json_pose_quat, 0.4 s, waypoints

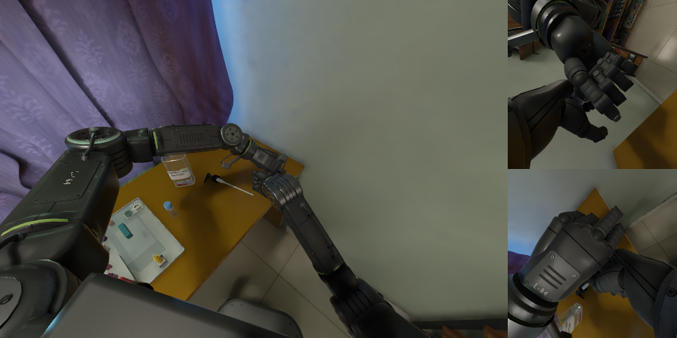R 504 129 933, 41 89 -19, 43 -37 -82, 0, tips 18 54 89, 18 34 59, 4 32 58, -8 29 52, -21 33 45. L 541 54 918, 42 -34 -84, 42 89 -15, 28, tips 13 -11 105, 18 -48 88, 4 -56 95, -9 -34 55, -18 -33 50. Base. Head 14 49. Camera 130 21 1397, 64 16 -75, 25 -97 0
{"right": {"position": [0.504, 0.129, 0.933], "rotation": [0.557, -0.769, -0.054, -0.308], "gripper": 0.000, "thumb": [0.018, 0.054, 0.089], "index": [0.018, 0.034, 0.059], "middle": [0.004, 0.032, 0.058], "ring": [-0.008, 0.029, 0.052], "little": [-0.021, 0.033, 0.045]}, "left": {"position": [0.541, 0.054, 0.918], "rotation": [0.247, 0.189, 0.941, -0.130], "gripper": 0.028, "thumb": [0.013, -0.011, 0.105], "index": [0.018, -0.048, 0.088], "middle": [0.004, -0.056, 0.095], "ring": [-0.009, -0.034, 0.055], "little": [-0.018, -0.033, 0.050]}, "base": [0.000, 0.000, 0.000], "head": [0.251, 0.849]}

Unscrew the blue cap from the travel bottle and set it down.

{"right": {"position": [0.504, 0.130, 0.933], "thumb": [0.022, 0.070, 0.074], "index": [0.017, 0.035, 0.053], "middle": [0.004, 0.036, 0.053], "ring": [-0.009, 0.034, 0.049], "little": [-0.019, 0.033, 0.045]}, "left": {"position": [0.540, 0.054, 0.919], "rotation": [0.248, 0.190, 0.940, -0.136], "gripper": 0.040, "thumb": [0.013, -0.008, 0.105], "index": [0.019, -0.061, 0.103], "middle": [0.006, -0.065, 0.105], "little": [-0.017, -0.033, 0.049]}, "head": [0.248, 0.848]}
